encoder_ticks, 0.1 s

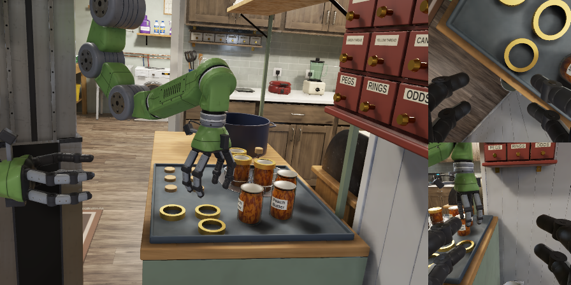R joints 6 -47 76 50 121 -93 16, 443 34 230, 32 95 0, 95 -32 0, 81, tips 18 -49 147, 18 48 146, -18 48 146, -18 -49 147. L joints 17 -26 69 73 115 153 20, 427 325 155, 0 0 -100, -20 98 0, 66, tips 18 41 146, 18 -41 146, -18 -41 147, -18 41 146. Torso joints 818. Base. Camera 1091 -131 485, -79 55 -27, 56 83 7
2112,1509,2915,2613,3429,993,2227,81,18,-49,147,18,48,146,-18,48,146,-18,-49,147,2239,1750,2831,2873,3355,3786,2278,66,18,41,146,18,-41,146,-18,-41,147,-18,41,146,818,0,0,2048

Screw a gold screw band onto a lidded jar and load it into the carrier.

2110,1504,2917,2617,3428,995,2226,81,18,-49,147,18,49,146,-18,48,146,-18,-48,147,2242,1746,2833,2876,3356,3786,2276,67,18,41,146,18,-41,146,-18,-42,147,-18,41,146,818,-4,3,2048
